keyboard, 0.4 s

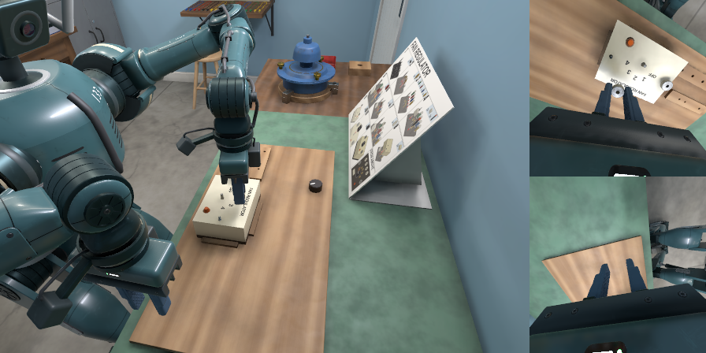R -170 406 215, 0 100 0, -98 0 22, 30. L -63 432 456, 0 100 -1, -2 1 100, 21. Base. Camera 548, -2 65 76, 100 3 0

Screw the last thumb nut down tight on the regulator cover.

L> a37 f5 s22 x4
